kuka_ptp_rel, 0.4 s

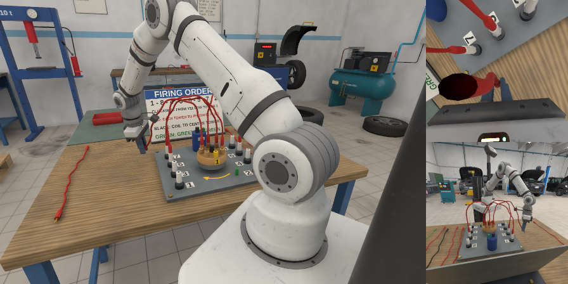R joints 7 48 85 -16 44 154, 682 -119 87, 4 -20 -98, -51 84 -19, 13. Torso joints 527. Base. Camera -31 344 475, 56 -72 -40, -79 -61 0

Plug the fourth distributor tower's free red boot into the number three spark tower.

PTP_REL {A1 -2.09, A2 -4.01, A3 6.81, A4 -9.38, A5 3.89, A6 -3.71}
GRIP(0.0)
